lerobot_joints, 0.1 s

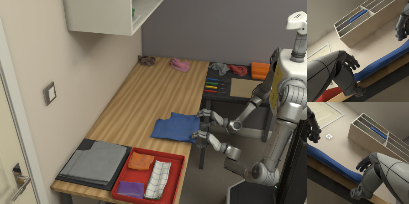R joints 5 31 -59 86 -103 -65 133, 509 -121 15, 92 7 -38, 38 -1 93, 64, tips 12 10 134, 25 91 135, 7 91 135, -11 91 131. L joints 10 29 -67 84 -98 -70 129, 510 87 15, 92 -7 -37, -38 0 -93, 64, tips 12 -11 134, 25 -91 135, 6 -91 135, -11 -92 131. Torso joints 755. Base. Camera 408 1571 1195, 20 -83 -53, -97 -24 0
{"right_j1.pos": 4.6, "right_j2.pos": 30.5, "right_j3.pos": -59.3, "right_j4.pos": 85.7, "right_j5.pos": -103.2, "right_j6.pos": -64.7, "right_j7.pos": 132.7, "right_grip.pos": 62, "right_thumb_x.pos": 12.0, "right_thumb_y.pos": 10.4, "right_thumb_z.pos": 133.6, "right_index_x.pos": 24.8, "right_index_y.pos": 90.7, "right_index_z.pos": 135.2, "right_middle_x.pos": 6.7, "right_middle_y.pos": 91.1, "right_middle_z.pos": 134.9, "right_ring_x.pos": -11.2, "right_ring_y.pos": 91.4, "right_ring_z.pos": 131.0, "left_j1.pos": 9.6, "left_j2.pos": 28.5, "left_j3.pos": -66.7, "left_j4.pos": 84.0, "left_j5.pos": -98.2, "left_j6.pos": -69.8, "left_j7.pos": 129.0, "left_grip.pos": 61, "left_thumb_x.pos": 12.1, "left_thumb_y.pos": -11.1, "left_thumb_z.pos": 134.4, "left_index_x.pos": 24.7, "left_index_y.pos": -90.8, "left_index_z.pos": 135.3, "left_middle_x.pos": 6.3, "left_middle_y.pos": -91.2, "left_middle_z.pos": 135.2, "left_ring_x.pos": -11.1, "left_ring_y.pos": -91.7, "left_ring_z.pos": 131.4, "t1.pos": 754.5, "forward.pos": 0.0, "left.pos": 0.0, "turn_left.pos": 0.0}

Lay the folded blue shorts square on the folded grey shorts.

{"right_j1.pos": 4.7, "right_j2.pos": 30.5, "right_j3.pos": -59.3, "right_j4.pos": 85.5, "right_j5.pos": -103.2, "right_j6.pos": -64.7, "right_j7.pos": 132.8, "right_grip.pos": 53, "right_thumb_x.pos": 13.0, "right_thumb_y.pos": 16.4, "right_thumb_z.pos": 133.6, "right_index_x.pos": 24.8, "right_index_y.pos": 85.7, "right_index_z.pos": 135.3, "right_middle_x.pos": 6.7, "right_middle_y.pos": 86.1, "right_middle_z.pos": 134.9, "right_ring_x.pos": -11.2, "right_ring_y.pos": 86.4, "right_ring_z.pos": 131.0, "left_j1.pos": 9.6, "left_j2.pos": 28.5, "left_j3.pos": -66.6, "left_j4.pos": 83.8, "left_j5.pos": -98.2, "left_j6.pos": -69.8, "left_j7.pos": 129.1, "left_grip.pos": 53, "left_thumb_x.pos": 13.1, "left_thumb_y.pos": -17.1, "left_thumb_z.pos": 134.4, "left_index_x.pos": 24.7, "left_index_y.pos": -85.8, "left_index_z.pos": 135.3, "left_middle_x.pos": 6.3, "left_middle_y.pos": -86.2, "left_middle_z.pos": 135.2, "left_ring_x.pos": -11.1, "left_ring_y.pos": -86.6, "left_ring_z.pos": 131.4, "t1.pos": 754.5, "forward.pos": 0.0, "left.pos": 0.0, "turn_left.pos": 0.0}
